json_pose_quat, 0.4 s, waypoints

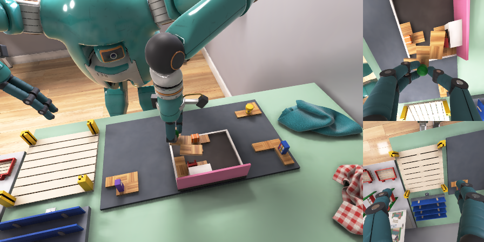R 510 -117 224, 0 0 -100, 0 100 0, 126, tips 0 -75 146, 12 74 147, -12 74 147. L 521 236 118, -2 0 -100, 99 -15 -2, 12, tips 0 15 145, 12 -15 146, -12 -13 146. Base. Camera 867 251 542, -68 1 -74, 7 100 -4
{"right": {"position": [0.510, -0.117, 0.224], "rotation": [0.000, 0.001, 1.000, 0.000], "gripper": 0.126, "thumb": [0.000, -0.075, 0.146], "index": [0.012, 0.074, 0.147], "middle": [-0.012, 0.074, 0.147]}, "left": {"position": [0.521, 0.236, 0.118], "rotation": [0.008, -0.759, -0.651, 0.008], "gripper": 0.012, "thumb": [0.000, 0.015, 0.145], "index": [0.012, -0.015, 0.146], "middle": [-0.012, -0.013, 0.146]}, "base": [0.000, 0.000, 0.000]}

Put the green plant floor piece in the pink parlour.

{"left": {"position": [0.523, 0.241, 0.099], "rotation": [0.009, -0.668, -0.744, 0.008], "gripper": 0.000, "thumb": [0.000, 0.006, 0.141], "index": [0.012, -0.007, 0.143], "middle": [-0.012, -0.007, 0.144]}}
